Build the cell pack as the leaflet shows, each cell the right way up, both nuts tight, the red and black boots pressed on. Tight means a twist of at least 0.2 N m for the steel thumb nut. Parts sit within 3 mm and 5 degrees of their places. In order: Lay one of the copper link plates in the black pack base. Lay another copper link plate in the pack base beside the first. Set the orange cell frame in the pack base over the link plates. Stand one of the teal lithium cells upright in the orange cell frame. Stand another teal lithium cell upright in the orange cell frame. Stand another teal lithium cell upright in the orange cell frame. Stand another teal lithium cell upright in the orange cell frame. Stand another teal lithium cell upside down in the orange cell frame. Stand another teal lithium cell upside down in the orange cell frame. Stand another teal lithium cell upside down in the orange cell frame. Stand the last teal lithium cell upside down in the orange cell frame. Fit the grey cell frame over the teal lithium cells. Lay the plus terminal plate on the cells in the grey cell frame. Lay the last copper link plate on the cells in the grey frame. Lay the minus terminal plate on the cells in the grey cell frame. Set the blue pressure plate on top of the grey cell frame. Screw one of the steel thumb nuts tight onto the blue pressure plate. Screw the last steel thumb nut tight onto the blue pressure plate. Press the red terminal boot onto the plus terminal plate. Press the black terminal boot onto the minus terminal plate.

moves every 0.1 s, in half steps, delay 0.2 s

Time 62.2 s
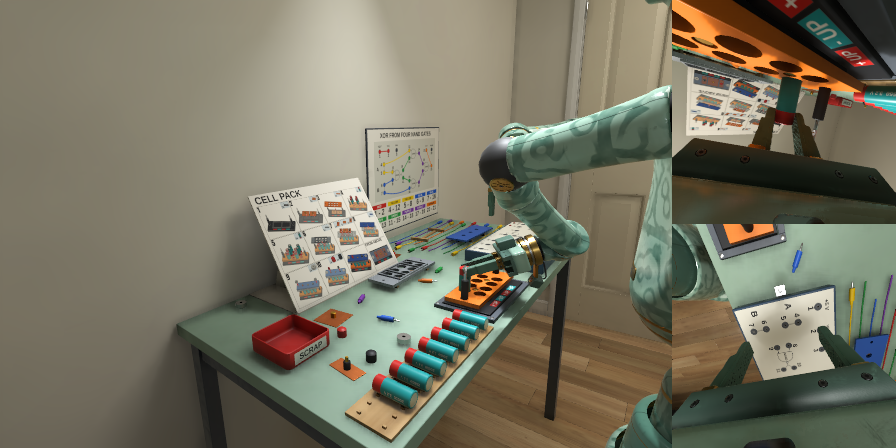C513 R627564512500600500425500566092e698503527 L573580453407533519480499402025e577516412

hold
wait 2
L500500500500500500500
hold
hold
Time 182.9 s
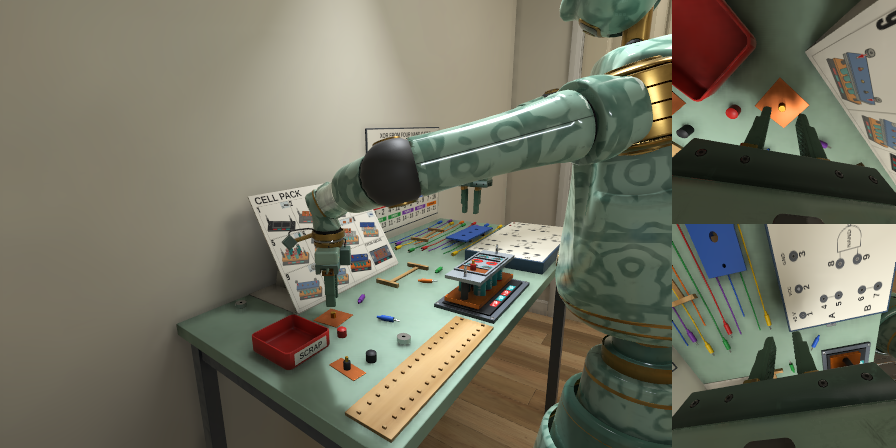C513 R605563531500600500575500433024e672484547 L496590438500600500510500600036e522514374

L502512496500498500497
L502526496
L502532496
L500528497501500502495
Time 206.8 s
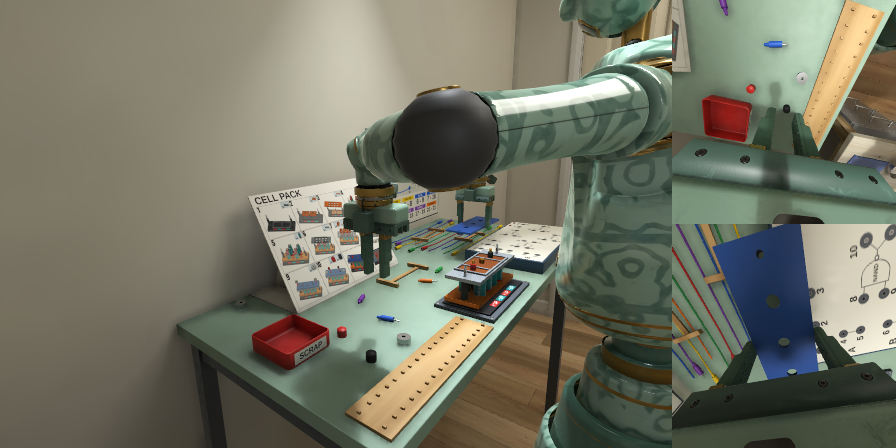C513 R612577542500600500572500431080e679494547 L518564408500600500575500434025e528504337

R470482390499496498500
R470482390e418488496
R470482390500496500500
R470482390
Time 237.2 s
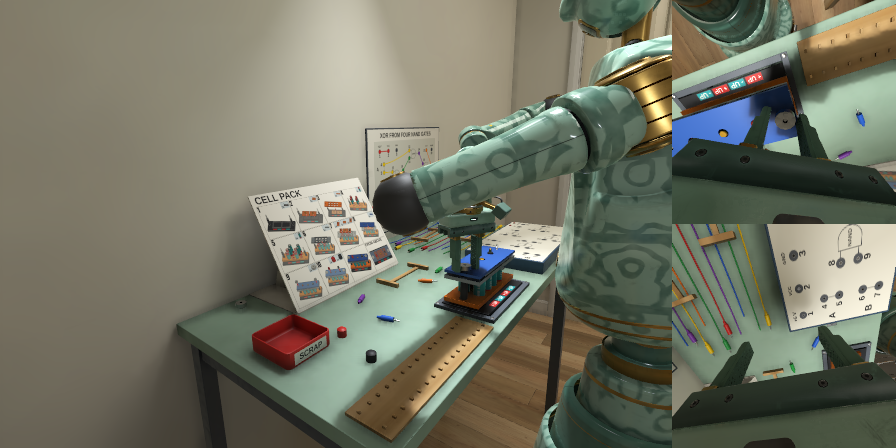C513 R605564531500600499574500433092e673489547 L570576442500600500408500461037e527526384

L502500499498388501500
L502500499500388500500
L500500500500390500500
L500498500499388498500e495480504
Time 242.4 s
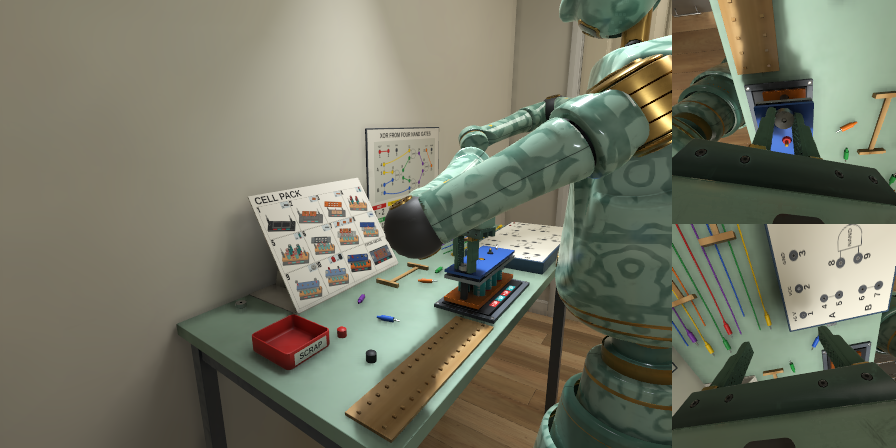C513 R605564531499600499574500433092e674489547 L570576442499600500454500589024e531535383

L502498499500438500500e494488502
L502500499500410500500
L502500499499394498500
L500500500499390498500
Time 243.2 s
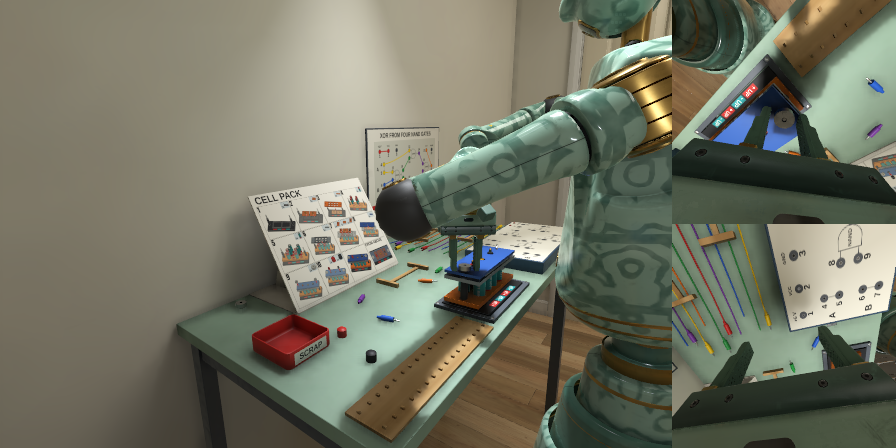C513 R605564531500600499574500433092e674489547 L570576442500600500400500501037e528529384

L500498500499388498500
L500498497499388498500
L500498497498388501500e494480505
L502500499498390501500
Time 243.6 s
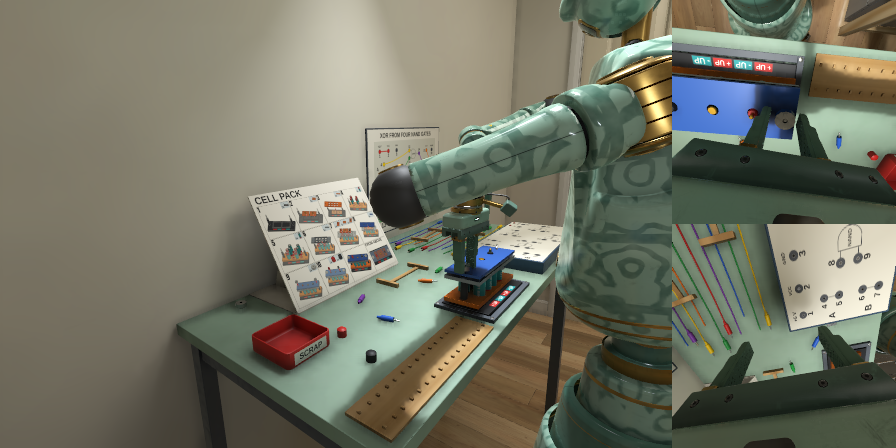C513 R605564531499600499574500433092e674489547 L570576442500600500431500428037e526524385

L503500500499390498500
L500498500500388500500
L500498500500388500500e495482504
L500498500500388500500
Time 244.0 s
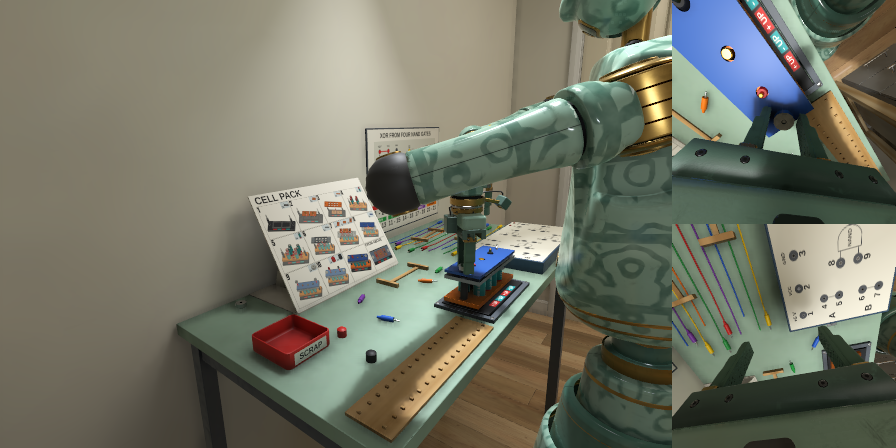C513 R605564531500600499574500433092e674489547 L570576442500600500495500400037e525519386

L500500500499388498500
L502500499499390498500
L502498499500390500500e498484504
L500498500498388501500
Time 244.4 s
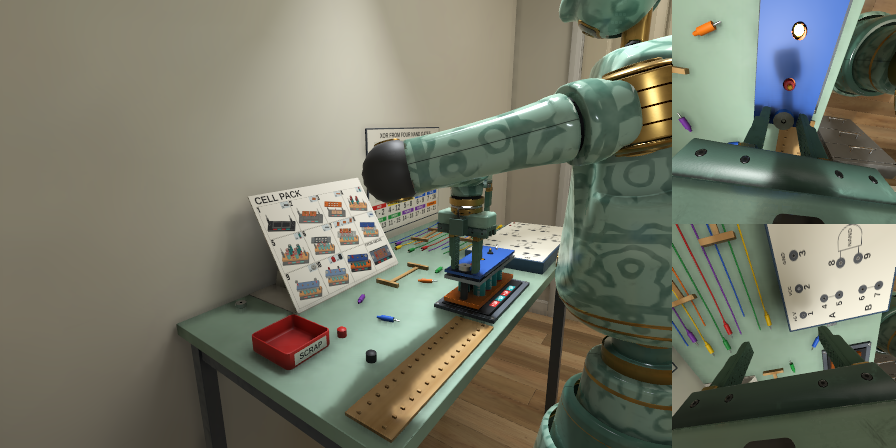C513 R605564531499600499574500433092e674489547 L570576442500600500570500429037e524515386

L500500500499388498500
L500500500499390498500
L500498500500390500500e498484504
L502498499500388500500
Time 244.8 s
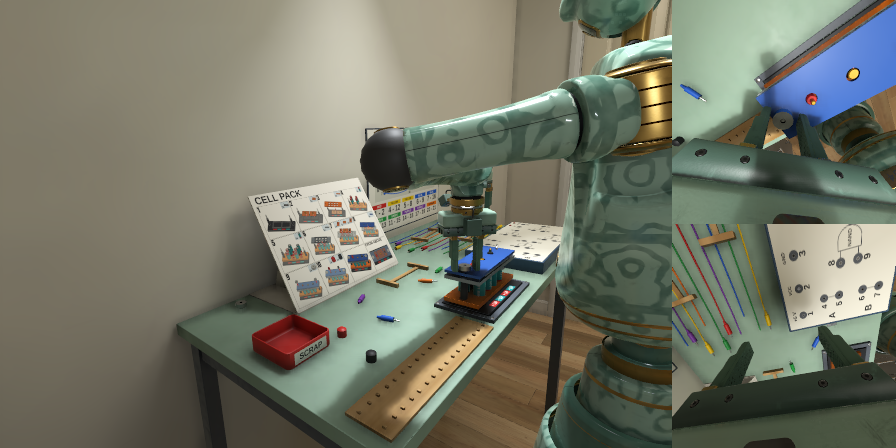C513 R605564531499600499574500433092e674489547 L570576442500600501599500513037e523511388

L502500499500390500500
L502500499499404498500
L500498500500420500500
L499498498498452501500
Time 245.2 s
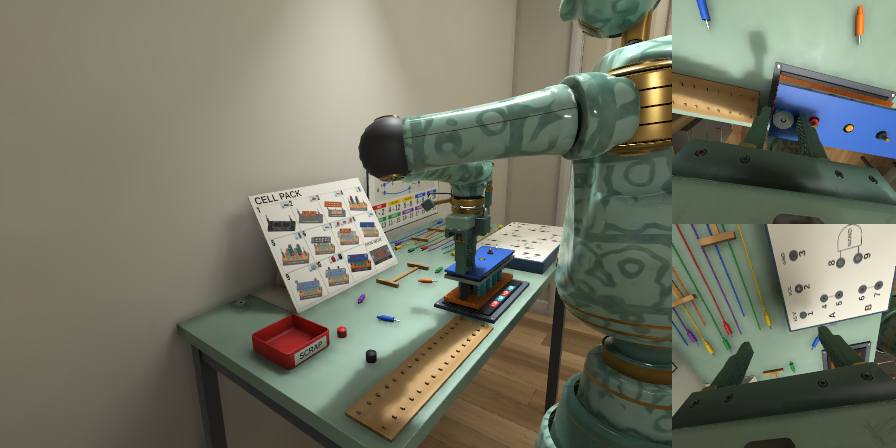C513 R605564531500600499574500433092e674489547 L570576442500600501560499580037e523506389

hold
L502500499500498500500
Le499510496
hold
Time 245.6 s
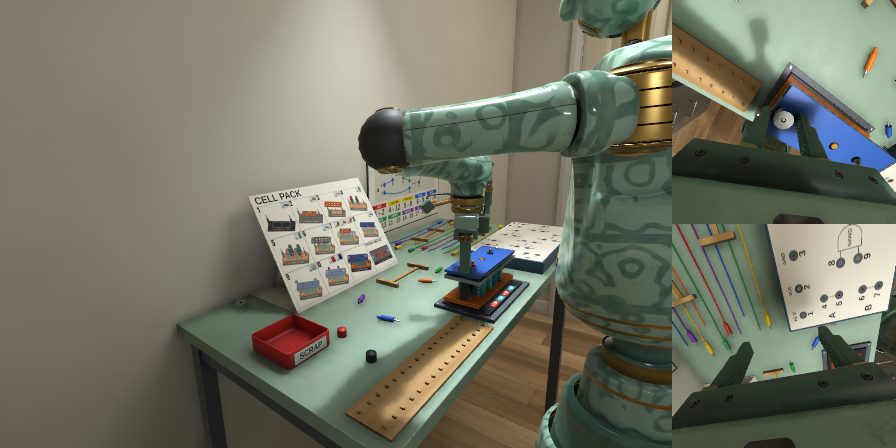C513 R605564531499600499574500433092e674489547 L570576442499600500534500594037e523504390

hold
hold
hold
L500500500500532500463
L500500500500566500500
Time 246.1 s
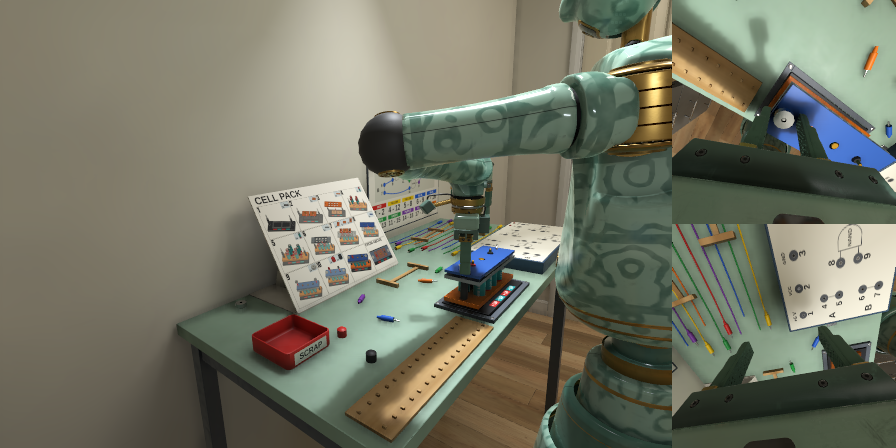C513 R605564531499600499574500433092e674489547 L570576442500600500534500594037e523505390

L502498499500592500500
L502498499502606499500
L502498499502612499500
L502498499500612500500e502522493
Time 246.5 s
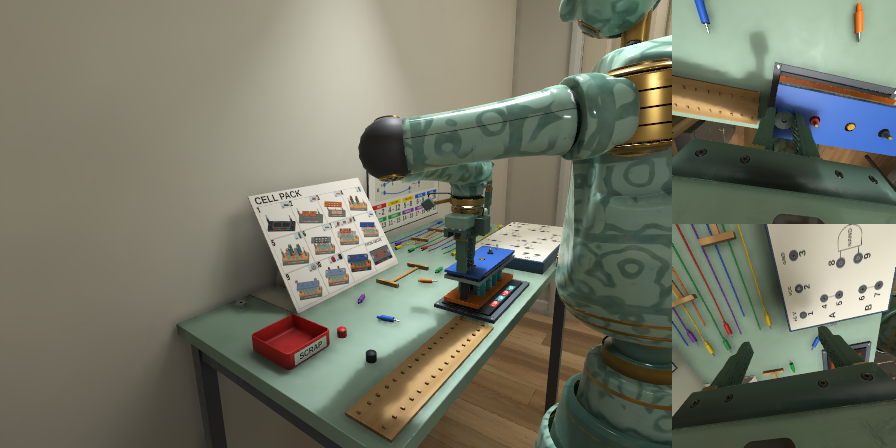C513 R605564531499600499574500433092e674489547 L570576442500600500569500573024e523507389

L503498500500612500500
L503498500502612499500
L503498500502612499500
L503498500502614499500e505524493
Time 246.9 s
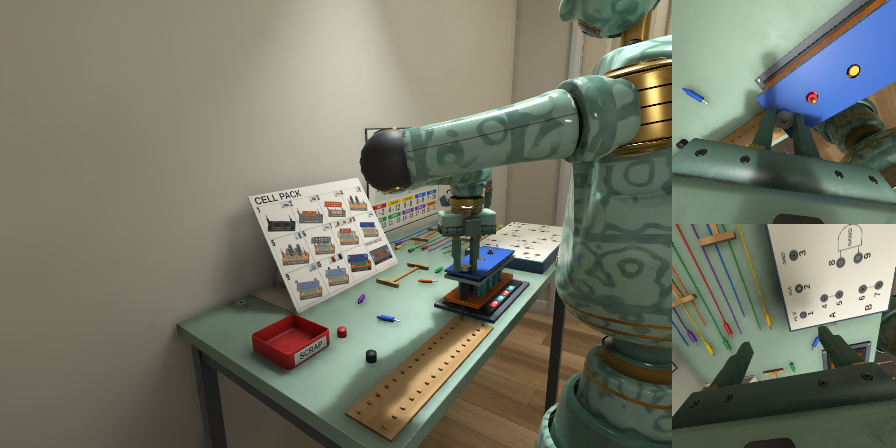C513 R605564531500600499574500433092e674489547 L570576442500600500600500499024e523511388

L503498500502612499500
L503498500502612499500
L503498500502612499500
L503498500502612499500e505526493
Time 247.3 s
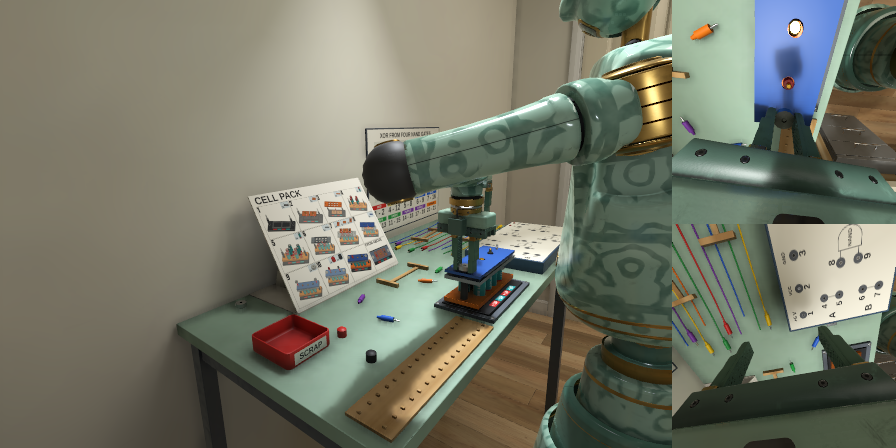C513 R605564531500600499574500433092e674489547 L570576442500600500559500419024e524515386

L503498500502614499500
L503498500502614499500
L503498500502612499500
L503498500502610499500e508526494
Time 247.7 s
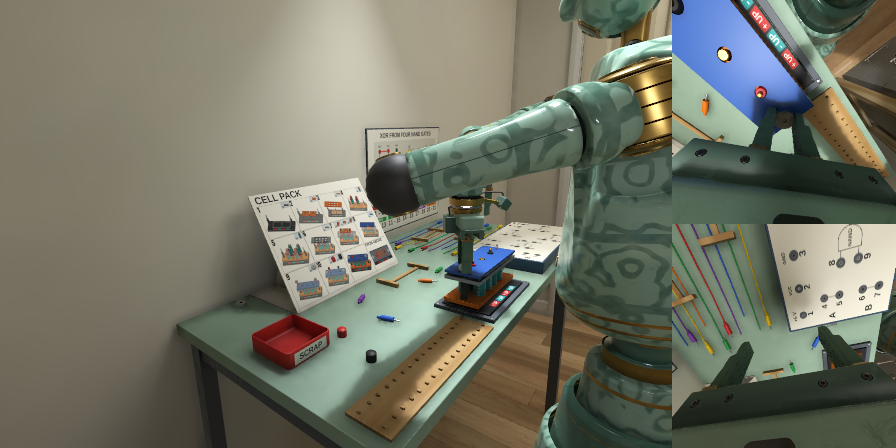C513 R605564531500600499574500433092e674489547 L570576442500600499480499402024e525520386

L503498500502600499500
L502498499502584499500
L502498499502558499500
L502498499502536499500
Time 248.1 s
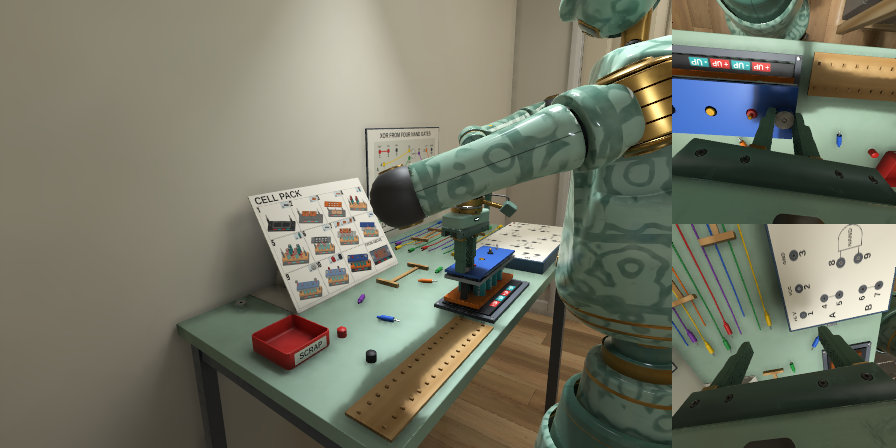C513 R605564531499600499574500433092e674489547 L570576442499600499418499443024e526524385

L502498499502530499500
L502498499502532499500
L502498499502534499500
L502498499502536499500
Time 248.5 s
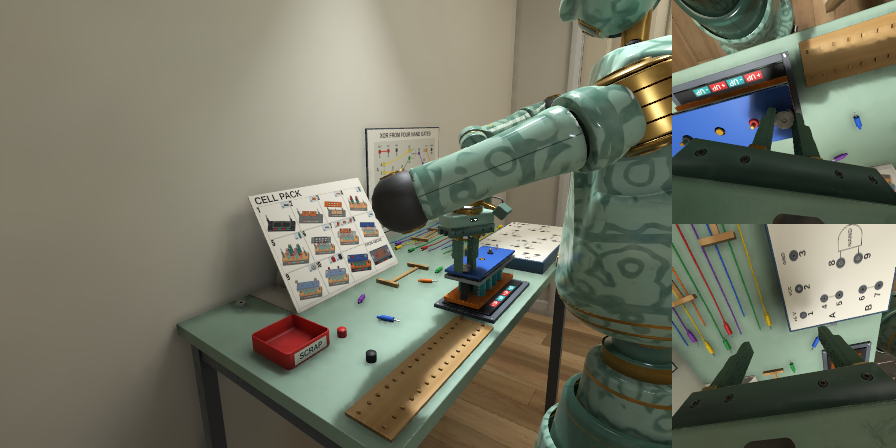C513 R605564531499600499574500433092e674489547 L570576442499600500406499466024e527526385

L502498499499536498500
L502498499499534498500
L502498499500536500500e505514496
L502498499502534499500
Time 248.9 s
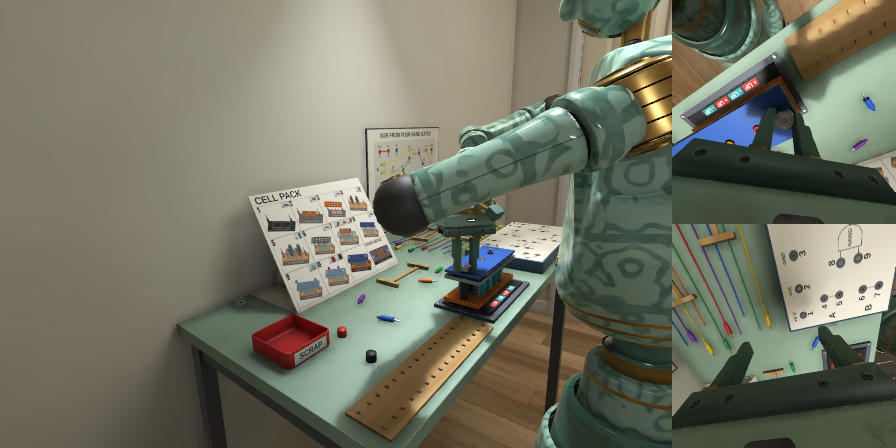C513 R605564531500600499574500433092e674489547 L570576442499600500400499494024e527527384

L502498499502526499500
L502498499500518500500
L502500499500494500500
hold
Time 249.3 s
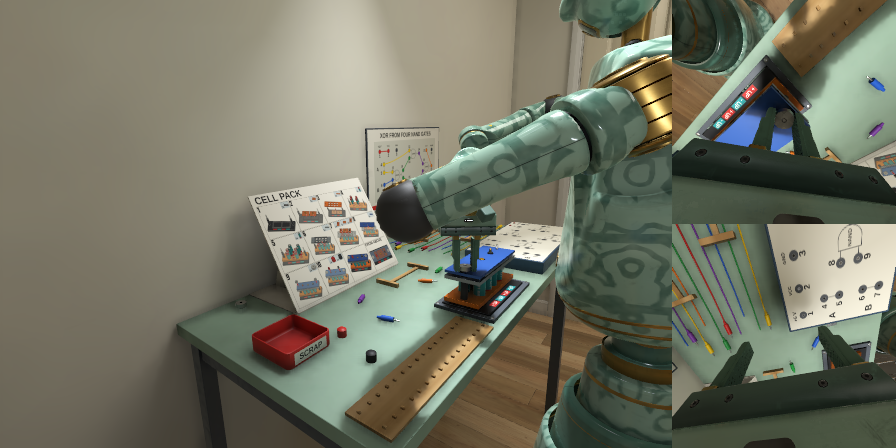C513 R605564531499600499574500433092e674489547 L570576442500600500401500514024e528529384

hold
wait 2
L502500499500498500514
hold
hold
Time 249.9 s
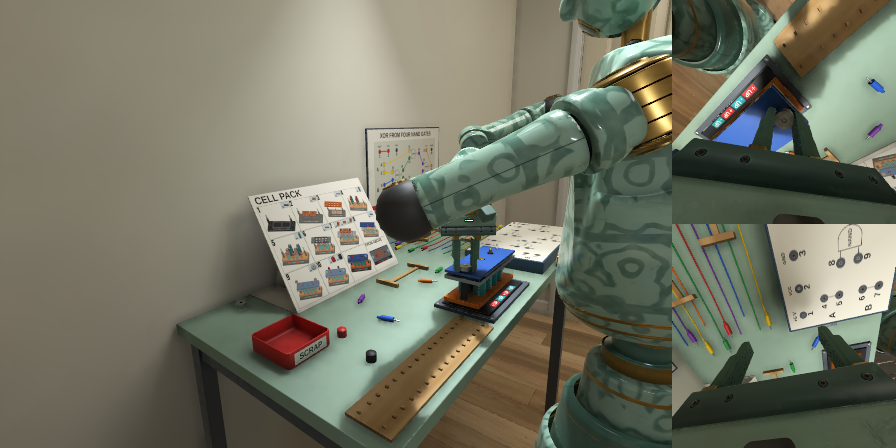C513 R605564531500600499574500433092e674489547 L570576442500600500401500512024e528529384

L500498500
L500488500
L499470498
L497462500500496500500
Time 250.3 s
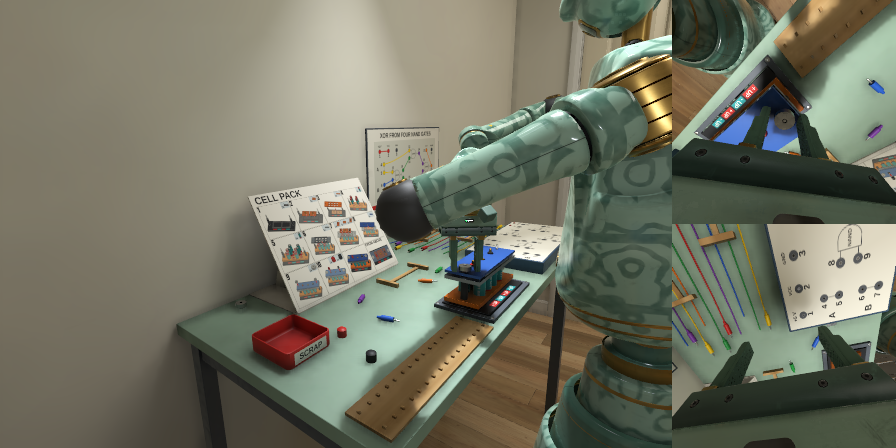C513 R605564531499600499574500433092e674489547 L570576442500600500401500511038e528529384

L496468501500490500500
L491480502503484500500
L483492501506476500500
L479498502506468500500
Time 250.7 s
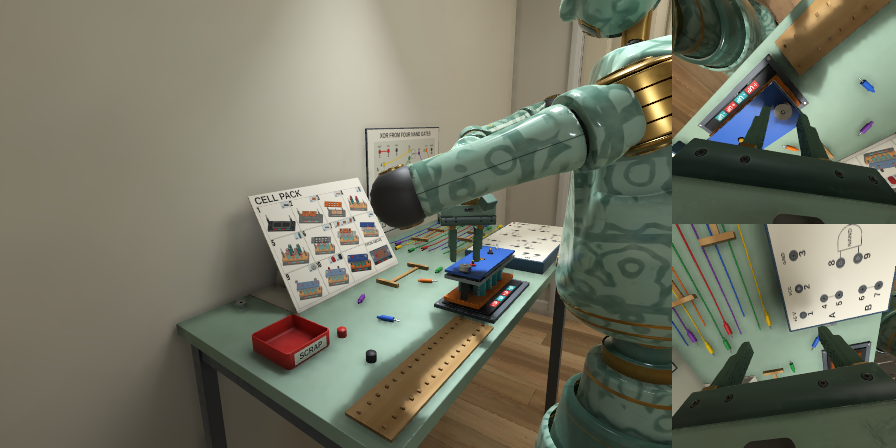C513 R605564531499600499574500433092e674489547 L570570442500600500400500508038e526523385

L477500504506464498500
L477500504507462499500
L477500504507462499500e500506479
L476498502507462499503
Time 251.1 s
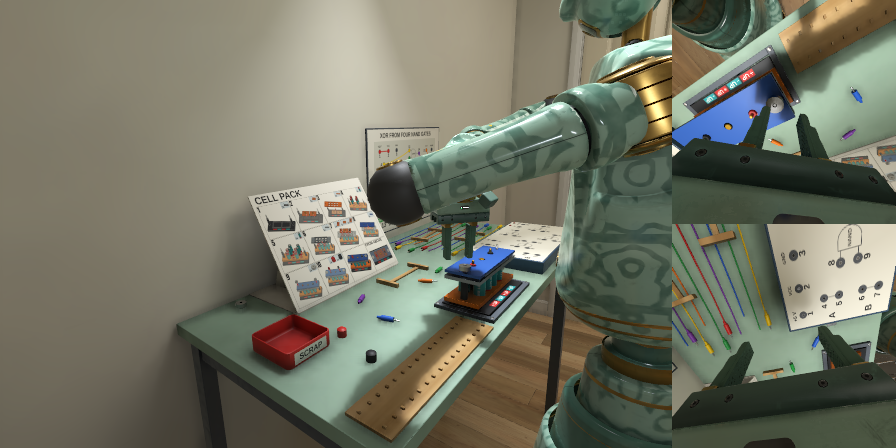C513 R605564531499600499574500433092e674489547 L565569443500600504401500486038e525522381

L474498503507462499500
L475498505507462499500
L475500505507462496500
L477500504507462496500
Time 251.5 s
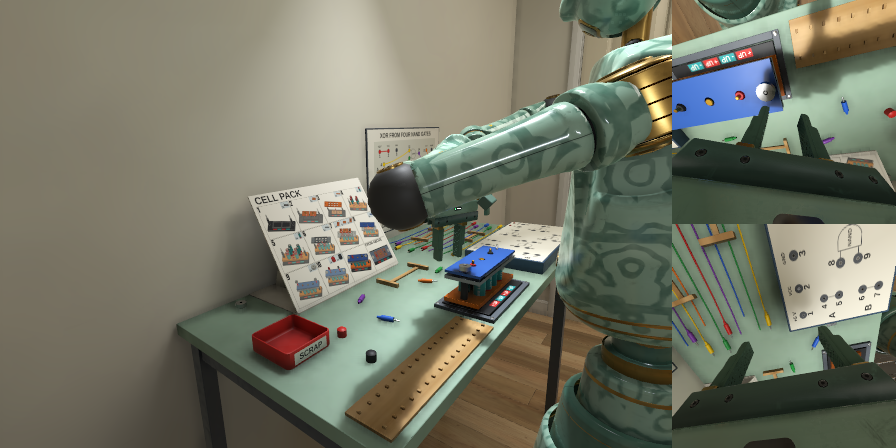C513 R605564531499600499574500433092e674489547 L560569443498600509409502459041e525523376

L476500502507462496500
L477498504507462496500
L475498505507462496500
L475498505507464496500
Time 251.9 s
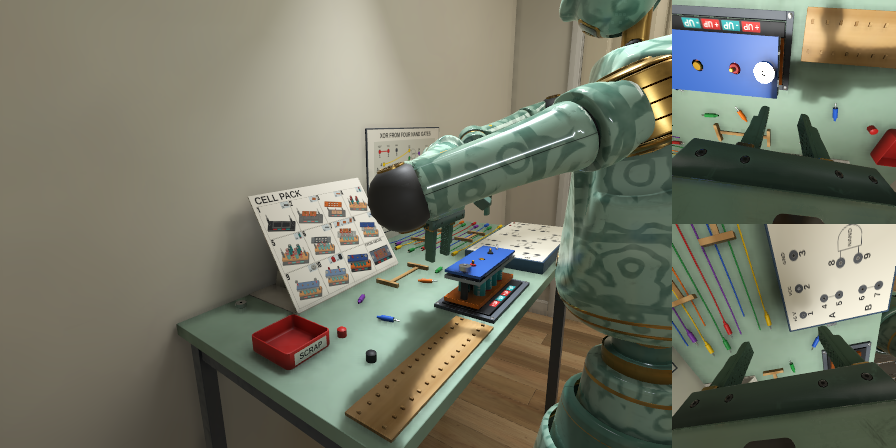C513 R605564531499600499574500433092e674489547 L555569445498599514424508435041e525522372

L476500502509464495500
L476500502508462494500
L477498504508462494500
L475498505508464494500
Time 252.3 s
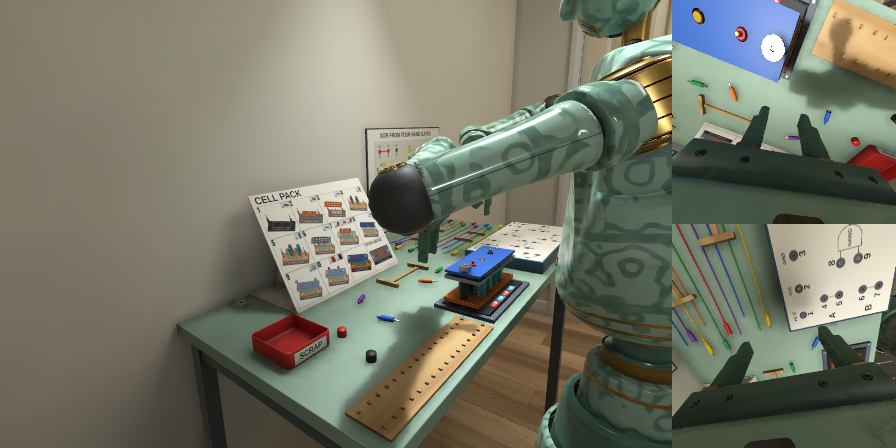C513 R605564531499600499574500433092e674489547 L550569446497598518442513419041e525522368

L475500505509464492500
L475500505509462492503e504510483
L476498502508462494500
L476498502509464492500
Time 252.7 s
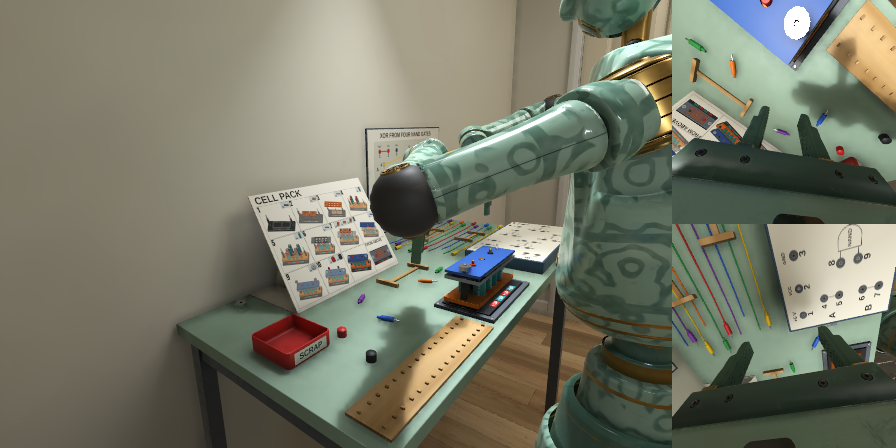C513 R605564531499600499574500433092e674489547 L545569447496597523467520408041e525522365

L475498505509464492500
L475498505508464491500
L474498503509464489500
L476500502509464489500
